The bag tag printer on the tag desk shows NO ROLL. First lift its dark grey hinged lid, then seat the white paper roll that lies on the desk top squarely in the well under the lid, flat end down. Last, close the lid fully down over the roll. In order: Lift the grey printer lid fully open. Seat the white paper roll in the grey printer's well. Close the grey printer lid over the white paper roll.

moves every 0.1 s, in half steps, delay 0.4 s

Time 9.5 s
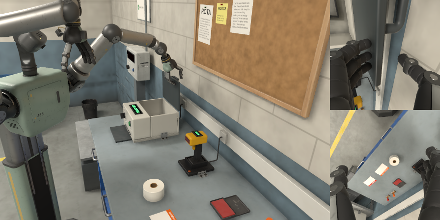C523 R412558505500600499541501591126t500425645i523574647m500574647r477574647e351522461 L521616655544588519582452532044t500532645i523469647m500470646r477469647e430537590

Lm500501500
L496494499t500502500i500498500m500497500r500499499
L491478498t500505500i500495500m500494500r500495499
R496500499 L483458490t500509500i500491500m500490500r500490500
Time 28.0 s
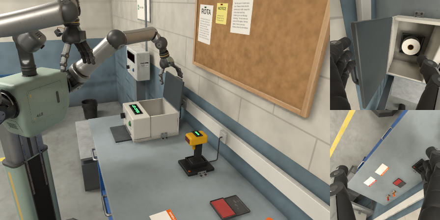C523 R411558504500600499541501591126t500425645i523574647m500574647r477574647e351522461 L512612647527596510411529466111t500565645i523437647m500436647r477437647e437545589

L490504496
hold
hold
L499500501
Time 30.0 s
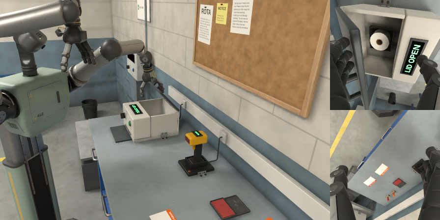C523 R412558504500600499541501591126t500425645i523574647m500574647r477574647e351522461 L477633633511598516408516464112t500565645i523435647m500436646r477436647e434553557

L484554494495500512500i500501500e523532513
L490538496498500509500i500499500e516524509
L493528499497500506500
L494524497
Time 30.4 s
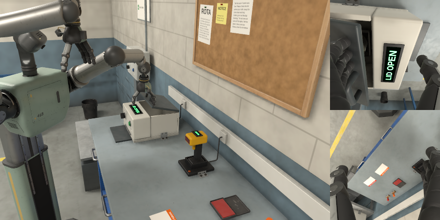C523 R412558504500600499541501591126t500425645i523574647m500574647r477574647e351522461 L465650629492599509407496464112t500565645i523436646m500436646r477436647e439560557

L497516500
L500514500i500503502
hold
Li500504503
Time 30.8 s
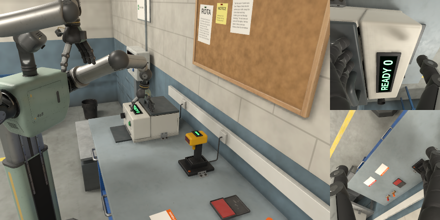C523 R411558504500600499541501591126t500425645i523574647m500574647r477574647e351522461 L463658628486599506407489465112t500566645i523434646m500436646r477436647e443565560

L500504500t500504500i500500503m500497500r500497500
L499490501t500507500i500497503m500493500r500493500
L497468500t500508500i500492501m500491500r500492500
L493440502502500504500t500507500i500492499r500494500
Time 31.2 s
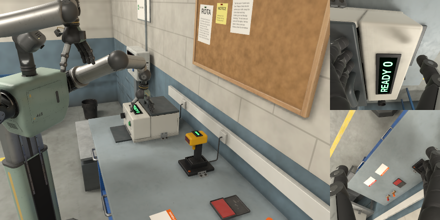C523 R411558504500600499541501591126t500425645i523574647m500574647r477574647e351522461 L463659628489599506407491464112t500565645i523434645m500436646r477436647e443565559

L487422502503500497500t500504500r500497500
L483418501504500493500i500499499e460440493
L483432498503500494500e456438495
L487452499501500496500e470462497
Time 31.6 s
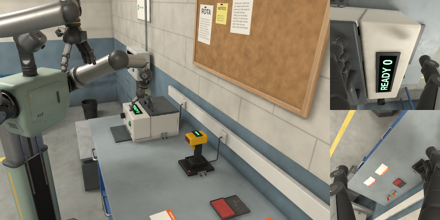C523 R412558504499600499541501591126t500425645i523574647m500574647r477574647e351522460 L463656628486599506407489464125t500572645i523430648m500429646r477429647e442564559

L493472502501500496500e486484495
hold
L500498500
hold
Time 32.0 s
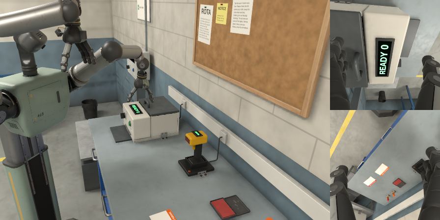C523 R411558504500600499541501591126t500425645i523574647m500574647r477574647e350522460 L460640628490599508407493464126t500576645i523426647m500426646r477426647e434553558

hold
hold
hold
L496498499
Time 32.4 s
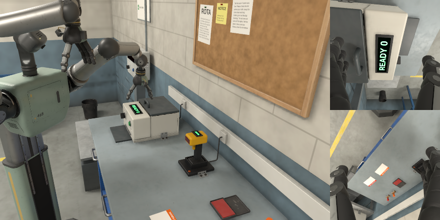C523 R412558504500600499541501591126t500425645i523574647m500574647r477574647e351522461 L460637629492599508407495464126t500576645i523426647m500426646r477426647e432550557

hold
L497500500
hold
hold
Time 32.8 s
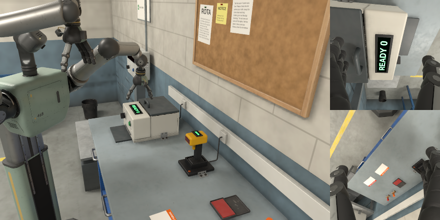C523 R412558504500600499541501591126t500425645i523574647m500574647r477574647e351522461 L460637629492599508407495464126t500576645i523426647m500426646r477426647e432550557

hold
hold
hold
hold
hold
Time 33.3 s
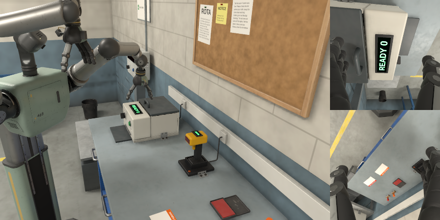C523 R412558504500600499541501591126t500425645i523574647m500574647r477574647e351522461 L460637629492599508407495464126t500576645i523426647m500426646r477426647e432551557

hold
hold
hold
hold
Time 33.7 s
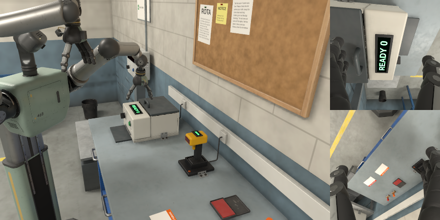C523 R412558504500600499541501591126t500425645i523574647m500574647r477574647e351522461 L460637629492599508407495464126t500576645i523426647m500426646r477426647e432550557

hold
hold
hold
hold
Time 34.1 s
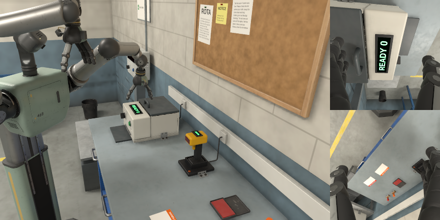C523 R412558504500600499541501591126t500425645i523574647m500574647r477574647e351522461 L460637629492599508407495464126t500576645i523426647m500426646r477426647e432550557

done
